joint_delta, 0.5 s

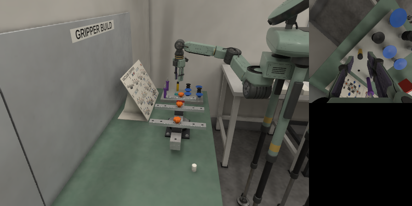R joints 72 103 -84 79 -78 98 133, 723 -309 129, 0 0 -100, -82 57 0, 38. Torso joints 611. Base. Camera 389 1102 644, 31 -84 -45, -94 -35 -1

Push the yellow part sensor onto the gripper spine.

R503469473521476465509500
